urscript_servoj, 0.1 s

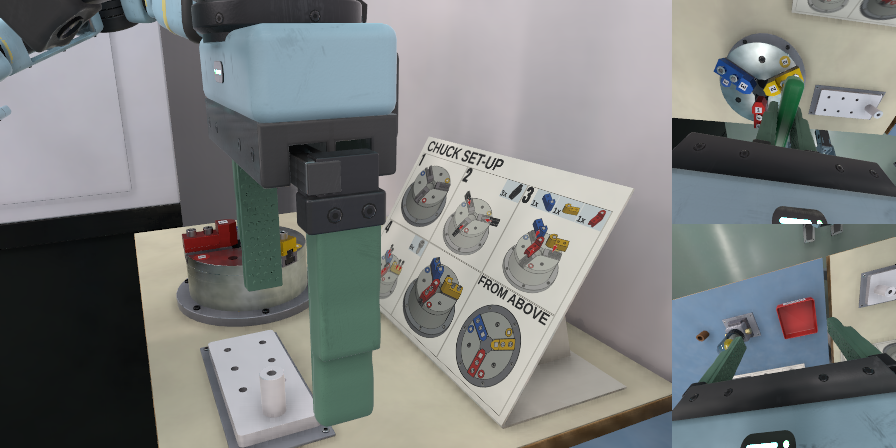R joints 4 113 16 125 -66 85 -142, 313 -388 300, 0 0 -100, 0 100 0, 110. L joints 129 43 -115 104 -71 81 48, 448 228 264, 1 -1 -100, -11 -99 1, 17. Torso joints 509. Base. Camera 255 -598 413, 34 89 -31, 93 -36 -2
servoj([0.0688, 1.9699, 0.2744, 2.1811, -1.1517, 1.4758, -2.4772]) # right
rq_move(0) # right
servoj([2.2514, 0.7566, -2.0122, 1.8137, -1.2333, 1.4093, 0.8378]) # left
rq_move(215) # left
set_torso([0.509])
set_base([0.000, 0.000, 0.0000])

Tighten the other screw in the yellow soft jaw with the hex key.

servoj([0.0700, 1.9689, 0.2740, 2.1818, -1.1517, 1.4766, -2.4767]) # right
servoj([2.2935, 0.7425, -2.0707, 1.8128, -1.2025, 1.3730, 1.3283]) # left
rq_move(255) # left
set_base([0.000, 0.000, -0.0001])
